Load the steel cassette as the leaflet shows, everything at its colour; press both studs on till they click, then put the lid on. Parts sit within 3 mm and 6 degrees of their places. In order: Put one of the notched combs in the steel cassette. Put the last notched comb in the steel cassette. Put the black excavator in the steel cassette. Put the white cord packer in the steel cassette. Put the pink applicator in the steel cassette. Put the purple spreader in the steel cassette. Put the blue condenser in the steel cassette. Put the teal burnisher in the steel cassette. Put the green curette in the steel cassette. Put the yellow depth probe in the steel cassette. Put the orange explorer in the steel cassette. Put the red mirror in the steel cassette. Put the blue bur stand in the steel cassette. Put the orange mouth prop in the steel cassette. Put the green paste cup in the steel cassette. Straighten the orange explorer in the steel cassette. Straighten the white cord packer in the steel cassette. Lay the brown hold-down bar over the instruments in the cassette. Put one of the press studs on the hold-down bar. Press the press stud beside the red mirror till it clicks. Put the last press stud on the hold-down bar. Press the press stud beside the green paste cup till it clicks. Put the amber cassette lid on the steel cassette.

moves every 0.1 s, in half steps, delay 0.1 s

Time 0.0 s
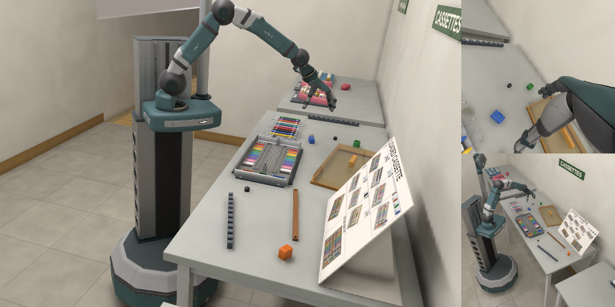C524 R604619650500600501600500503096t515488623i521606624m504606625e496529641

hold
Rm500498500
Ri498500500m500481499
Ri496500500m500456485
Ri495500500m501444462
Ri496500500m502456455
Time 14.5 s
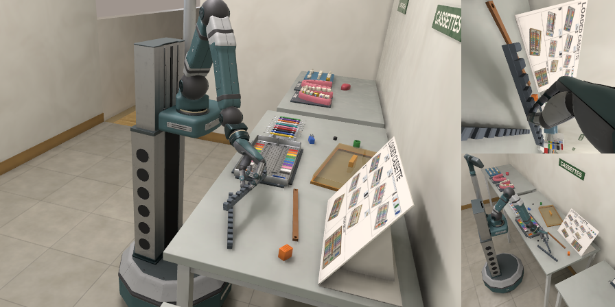C524 R519642508476576439586487451002t516535625i516560626m506544568e488527593

R384500503500524500500
R384498503499526499500
R385498505499526499500
R384500503499526501500
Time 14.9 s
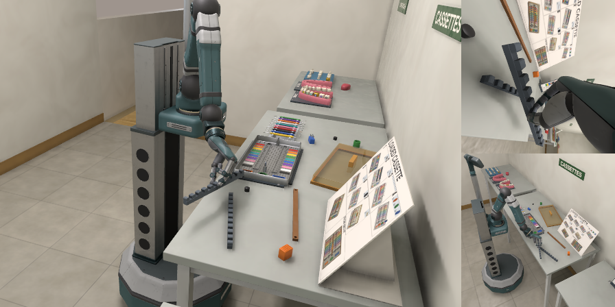C524 R496642509467576444576486437002t516535625i516560626m506544568e480525594

R384500503499526501500
R384500503500528500500
R383498502500528500500
R381500503499528501500
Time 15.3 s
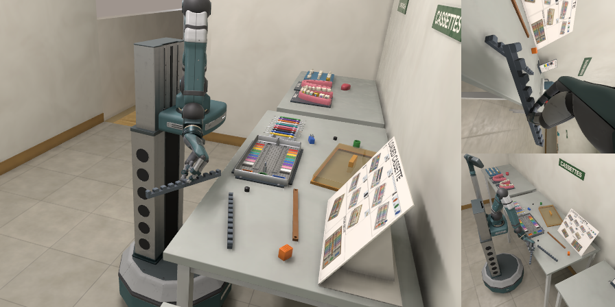C524 R473642511458576450563485424002t516535625i516560626m506544568e472524595

R383500505499528501500
R383500505499528499500
R383498505499528499500
R383500505499528501500
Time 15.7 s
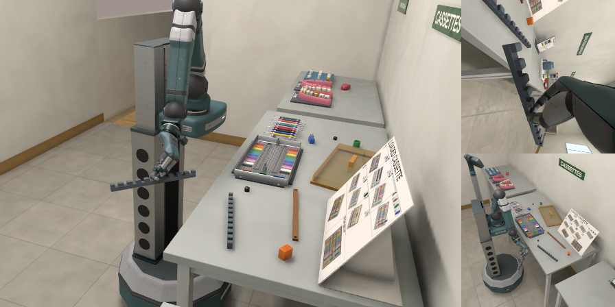C524 R449642513449576459547484413002t516535625i516560626m506544568e465524595

R381500503499526501500
R383500505499526501500
R383498505500526500500
R383498505500526500500
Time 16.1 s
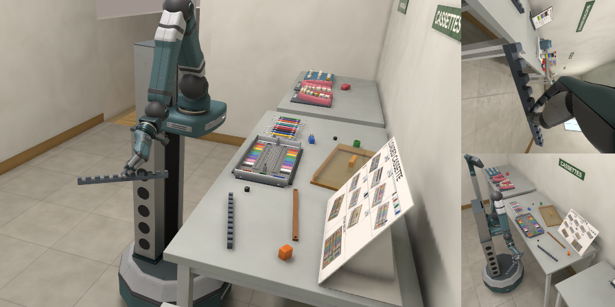C524 R426642514442575469529483406002t516535625i516560626m506544568e457525594

R390498503499522501500
R426500503499514501500
hold
hold
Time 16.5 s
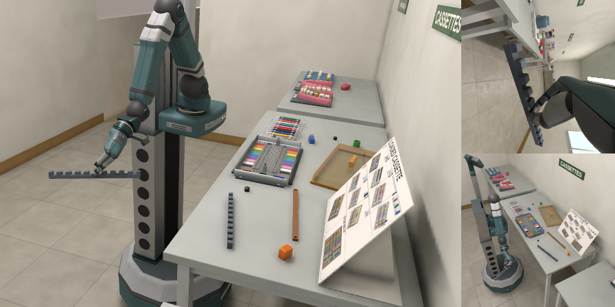C524 R405642515439576477515483403002t516535625i516560626m506544568e450528594

hold
R453498502500510500500
R408498502497518500500
R385500505497522500500
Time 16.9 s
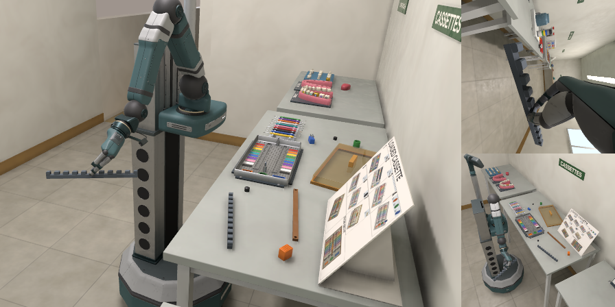C524 R402642516438575479513483402002t516535625i516560626m506544568e449528593

R387500506499520501500
R395500506500518500500
R408500504500516500500
R435510503499510501500
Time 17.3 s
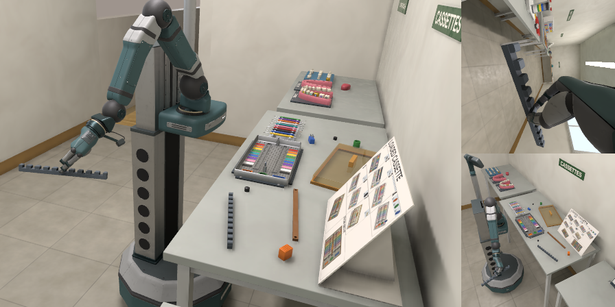C524 R379642517436575487498482402002t516535625i516560626m506544568e440532592

R463518503499506501500
R483516503
hold
hold
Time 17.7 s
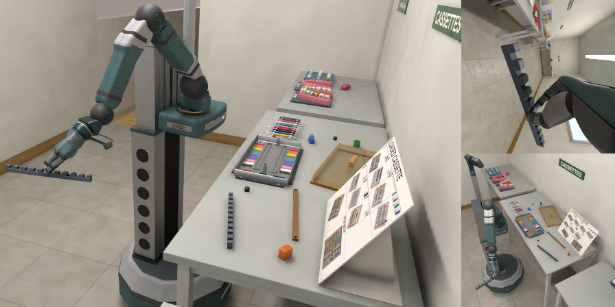C524 R369645518435575490493481402002t516535625i516560626m506544568e435536590

hold
hold
B495500502
B487500505
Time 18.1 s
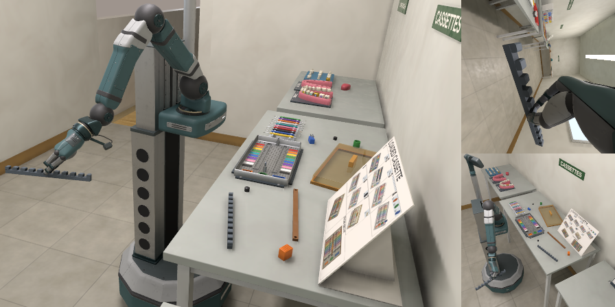C524 R369645518435575490493481402002t516535625i516560626m506544568e435536590

B477500508
B468500511
B460499515
B452499518
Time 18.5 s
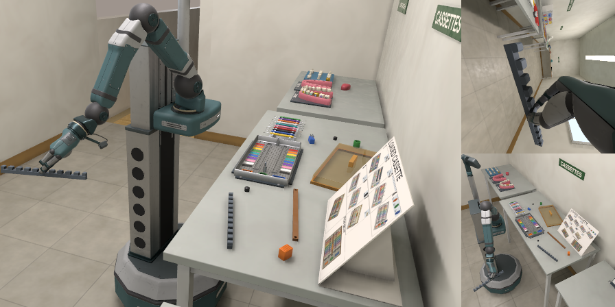C524 R364645519435575489495481402002t516535625i516560626m506544568e428536593

B445499519
B439499520
R500500500 B434499524
B431498525
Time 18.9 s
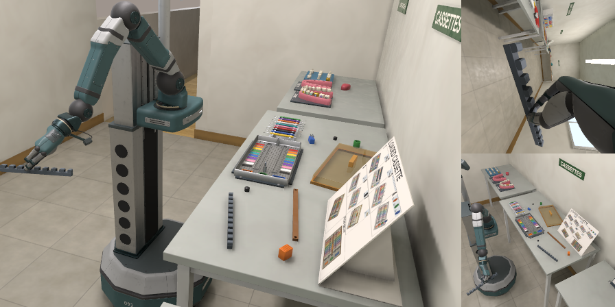C524 R351645523436575485501481402002t516535625i516560626m506544568e410536600

B428498527
B427498526
B428498525
B430498525
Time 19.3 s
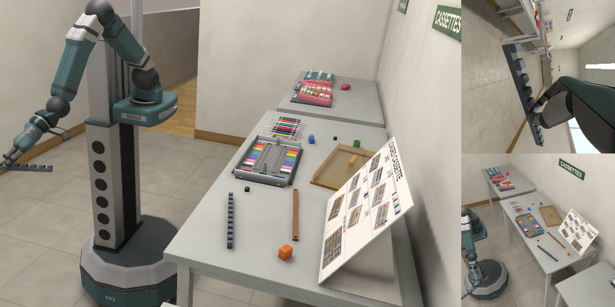C524 R332645525437575480508481402002t516535625i516560626m506544568e386536607

B432499524
B436499522
B442499522
B449499520
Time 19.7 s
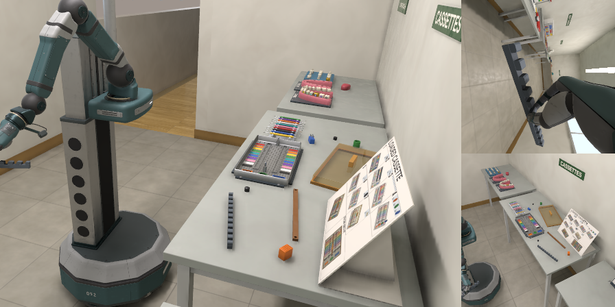C524 R314645527439575476515481403002t516535625i516560626m506544568e361536613

B456499516
B464499513
B472500509
B482500505
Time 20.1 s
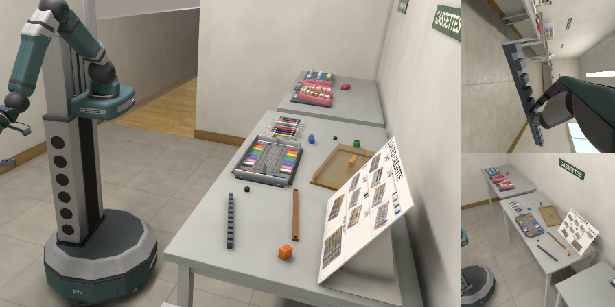C524 R302645527440575473520481404002t516535625i516560626m506544568e346536615

B492500503
B501500506
B510500511
B519500521
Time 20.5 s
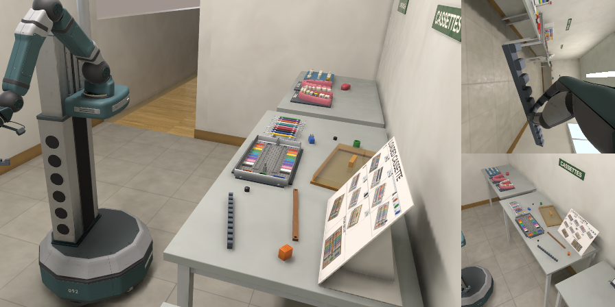C524 R299645527440575472521481404002t516535625i516560626m506544568e341536616

B527501530
R503498500 B534501540
B541502547
B549502553
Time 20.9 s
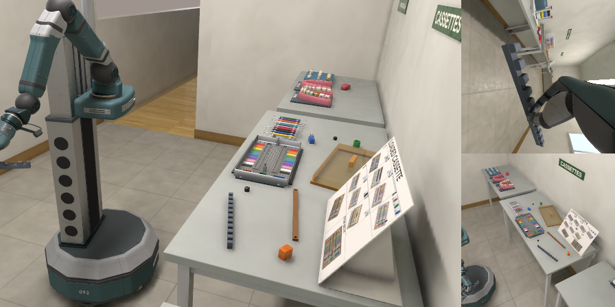C524 R321645523443575467529481406002t516535625i516560626m506544568e356536614

R503498500 B555503559
B560503565
R503500500 B565504571
R501500501 B569505574
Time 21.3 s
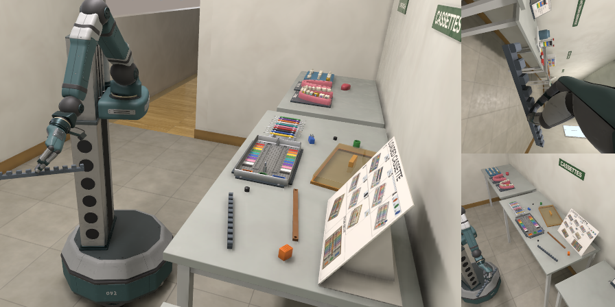C524 R368645519449575458544481412002t516535625i516560626m506544568e387536615

B572505578
B573506578
B574506579
B574506579
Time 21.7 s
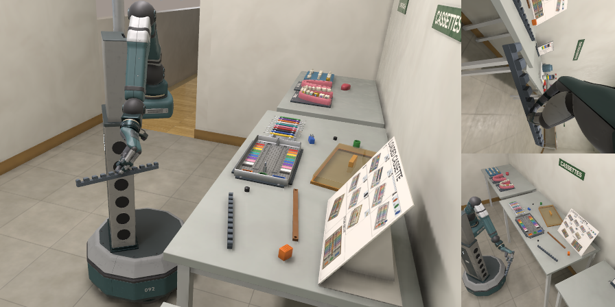C524 R430645527460575448562481424002t516535625i516560626m506544568e427536625

B573506577
B571505575
B568505571
B563505567
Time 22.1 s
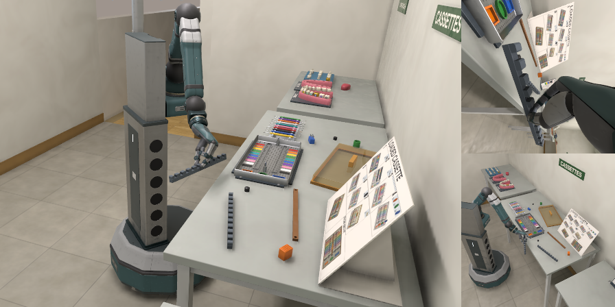C524 R491645549473575440578481441002t516535625i516560626m506544568e466536644

B559504563
B553503555
B547503549
B540503543
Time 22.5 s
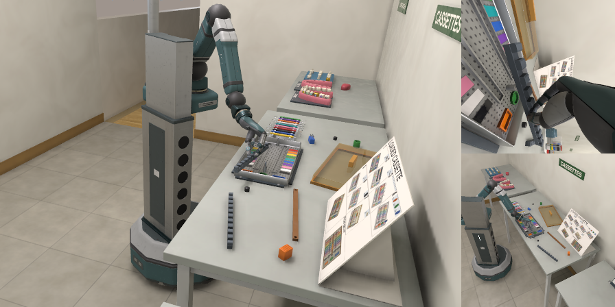C524 R535645577484575436588481456002t516535625i516560626m506544568e493536665

R499498499 B533502534
B525501524
R499500499 B516501515
R497500497 B508501508
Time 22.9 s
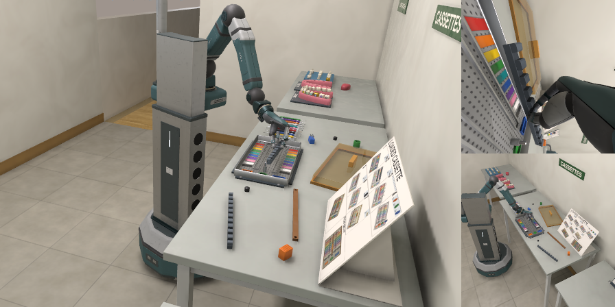C524 R558645597491575435592481466002t516535625i516560626m506544568e507536680

hold
hold
hold
R501500501
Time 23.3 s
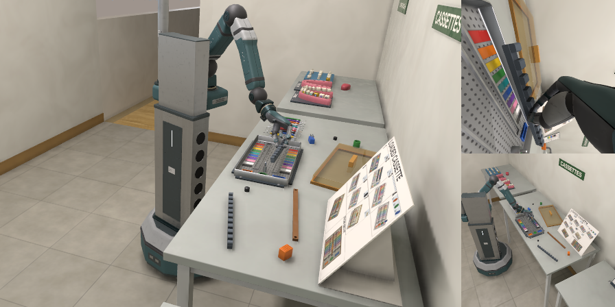C524 R560645599492575435592481466002t516535625i516560626m506544568e509536682

hold
hold
hold
hold
